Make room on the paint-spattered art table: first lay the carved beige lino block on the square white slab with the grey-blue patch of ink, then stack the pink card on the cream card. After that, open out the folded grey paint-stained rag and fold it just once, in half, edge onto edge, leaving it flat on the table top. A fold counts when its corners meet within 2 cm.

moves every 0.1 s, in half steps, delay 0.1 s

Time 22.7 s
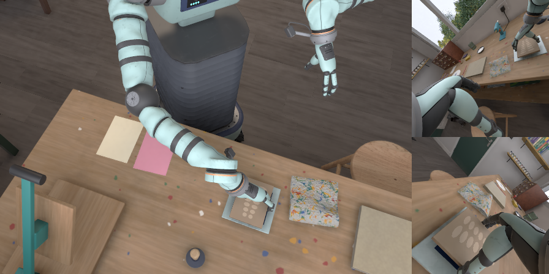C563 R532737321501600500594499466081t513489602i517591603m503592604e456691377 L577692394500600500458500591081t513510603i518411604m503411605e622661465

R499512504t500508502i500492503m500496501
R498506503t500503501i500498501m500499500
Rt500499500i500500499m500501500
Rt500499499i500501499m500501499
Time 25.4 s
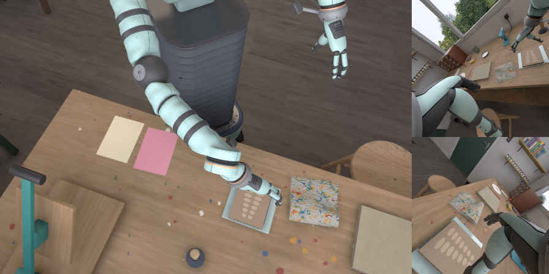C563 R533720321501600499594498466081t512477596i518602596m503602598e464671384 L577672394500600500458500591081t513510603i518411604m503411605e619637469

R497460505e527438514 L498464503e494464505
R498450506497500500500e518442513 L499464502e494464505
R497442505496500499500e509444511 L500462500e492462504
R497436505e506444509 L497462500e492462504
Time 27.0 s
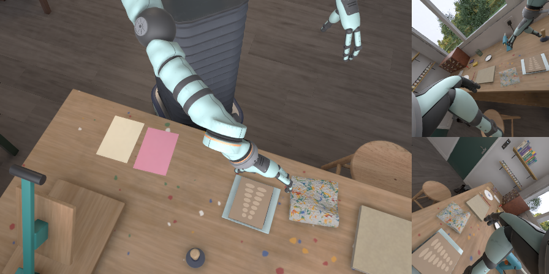C563 R533693321503600495594496466081t513477596i518602596m503602598e470639390 L577655394500600501458499591081t513510603i518411604m503411605e615613473

Rt550547498i503511492m500514497
Rt549571482i504516487m500520492
Rt521582466i504511490m500518491
Rt490569466i502507493
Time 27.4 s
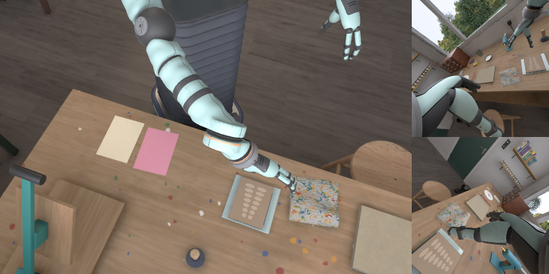C563 R533693321503600495594496466064t572543584i522618584m503623591e470639390 L577655394500600500458499591081t513510603i518411604m503411605e615613473

Rt479541480i501503497
Rt482518493m501503497
Rt490507498
R489498509500504500500t492504500
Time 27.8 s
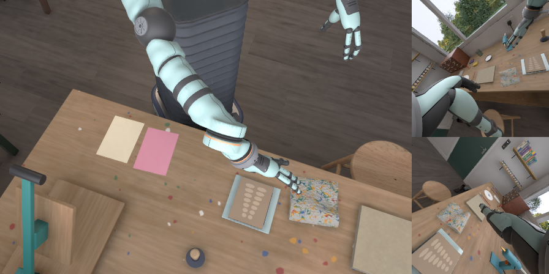C563 R533693321503600495594496466028t553584564i522621581m504628587e470639390 L577655394500600500458499591081t513510603i518411604m503411605e615613473

R480504518500508500500t495503500
R461514531501514498500t497502499
R442524548501522498500
R430532559501528498500
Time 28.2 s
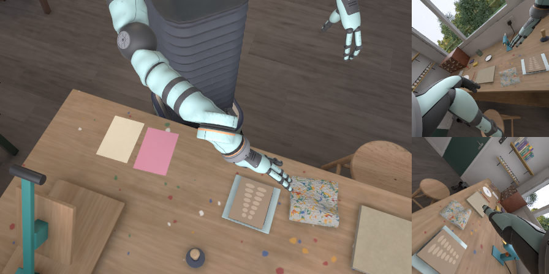C563 R527696325502600495591496458025t547587563i522621581m504629586e458650390 L577655394500600500458499591081t513510603i518411604m503411605e615613473

R425536565503530500500
R425538565503530500500t501500500
R425538562503530500500
R425538562504530501500
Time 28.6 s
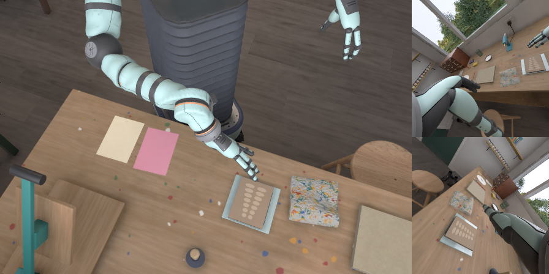C563 R511704339502600495579496438025t548587562i522621581m504629586e435666397 L577655394500600500458499591081t513510603i518411604m503411605e615613473

R425540562504532501500
R423540561503532500500t499500500
R423538561502530501500
R425538562502530501500
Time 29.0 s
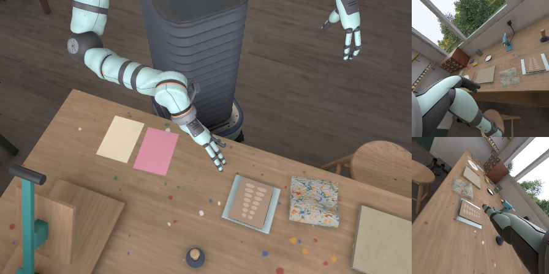C563 R494714353501600497562497421026t548587562i522621581m504629585e418675409 L577655394500600500458499591081t513510603i518411604m503411605e615613473

R425538562502532501500
R425540562503532502500t498501500
R426540561504530501500
R426540561503530500500t501500500
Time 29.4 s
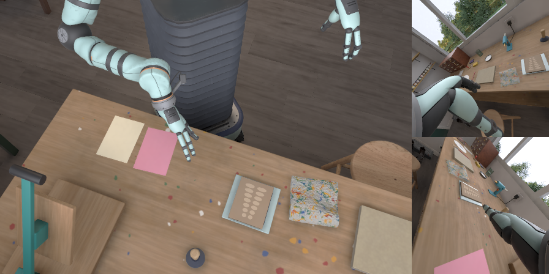C563 R478722367501600498541498409025t546587562i522621581m504629585e406682426 L577655394500600500458499591081t513510603i518411604m503411605e615614473

R426538561502532501500t501500500
R434540556502528501500
R446542546502520501500
R462542534500512503500t501500500
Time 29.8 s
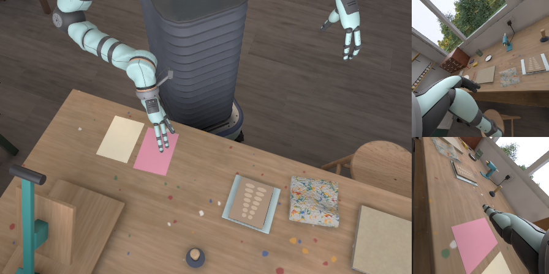C563 R462732379501600499521499402025t547587562i522621581m504629585e398684445 L577654394500600500458499591081t513510603i518411604m503411605e615614473

R476542520500506503500
R488534511t499500500
R493522507500500500500t498501500
R497510505t497501500
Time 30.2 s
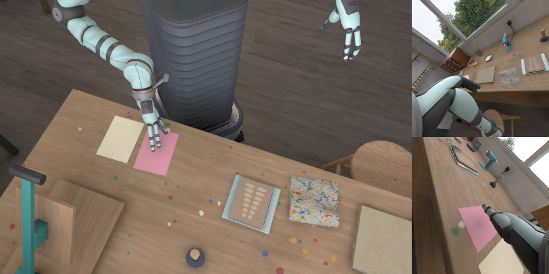C563 R458740383500600500517500401025t548587562i522621581m504629585e396685452 L577655394500600501458499591081t513510603i518411604m503411605e615614472

Rt496501500
Rt499500500
Rt501499500
Rt502499500
hold
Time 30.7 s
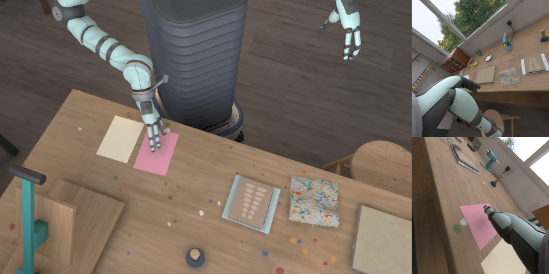C563 R457741383500600500517500401025t546587562i522621581m504629585e396685452 L577655394500600500458499591081t513510603i518411604m503411605e615614472

hold
R502498501
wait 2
R500498500
R500506500
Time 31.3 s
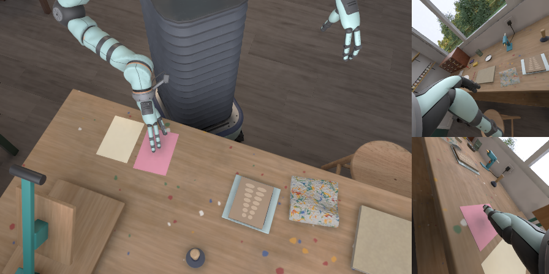C563 R458742383500600500517500401025t546587562i522621581m504629585e396685452 L577655394500600500458499591081t513510603i518411604m503411605e615614472

R500516500
R500518500
R502516504
R510510524
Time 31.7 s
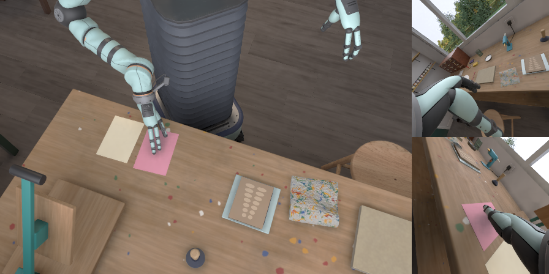C563 R458745383500600500517500401025t546587562i522621581m504629585e397686452 L577655394500600500458499591081t513510603i518411604m503411605e615614472

R518502547
R520498558m500498502
R521498561m500498503
R521500561m500498503
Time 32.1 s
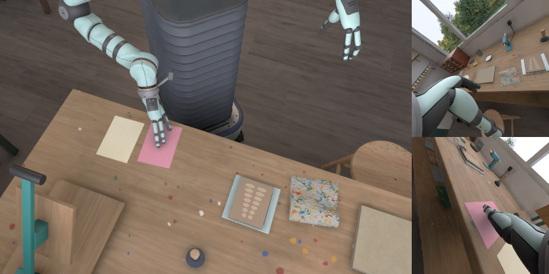C563 R461746391500600499517499401026t546587562i522621581m504630584e399687459 L577655394500600501458499591081t513510603i518411604m503411605e615614472

R518496554e506500533 L499498502
R512482532m500497504
R504466512
R499460502m500500499
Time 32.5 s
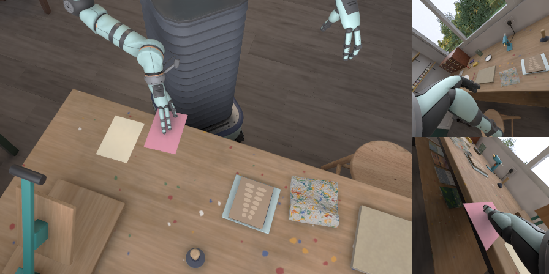C563 R465744402500600499517499401025t546587562i522621581m503628587e400687467 L577655394500600500458500591081t513510603i518411604m503411605e615614472

R498462499
R499476502m500500499
Rm500499500
Rm500499500
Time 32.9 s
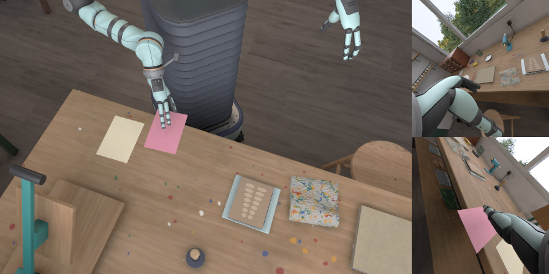C563 R465738401500600500517500401024t546587562i522621581m503627589e400687467 L577655394500600500458499591081t513510603i518411604m503411605e615614472

Rm500503496
R500496500m500504495
Rt509494504i499496504m500503497
Rt519473518i498487513m500496504
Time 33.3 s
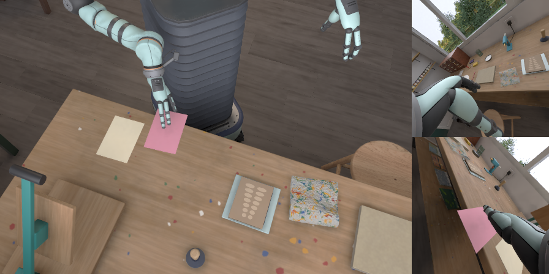C563 R465737401500600500517500401023t547587562i522621582m503625590e400687467 L577655394500600500458499591081t513510603i518411604m503411605e615614472

Rt512447533i496478518m500478513
Rt484427538i496477516m500467515
Rt452425527i497480512
Rt454449512m500486503
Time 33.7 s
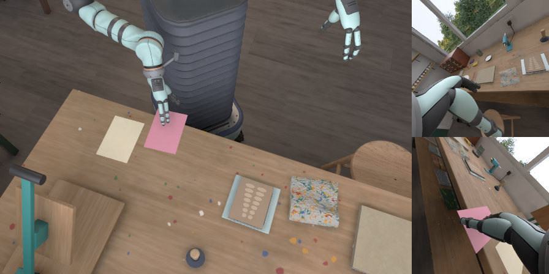C563 R465737401500600500517500401057t554529599i518598600m504600604e400687467 L577655394500600500458499591081t513510603i518411604m503411605e615614472

Rt469472500m500493501
hold
Rt495495498m500498500
hold
